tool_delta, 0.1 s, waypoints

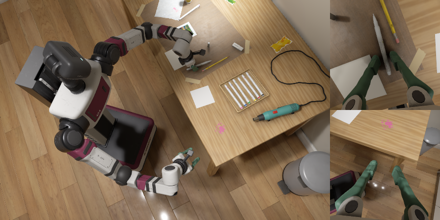R 8 1330 242, 45 74 50, 58 19 -79, 40. L 30 1369 735, 30 95 5, 34 -6 -94, 26. Camera 2147, -9 94 33, 100 9 0

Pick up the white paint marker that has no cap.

R500501500499500500500 L499500504500499499474
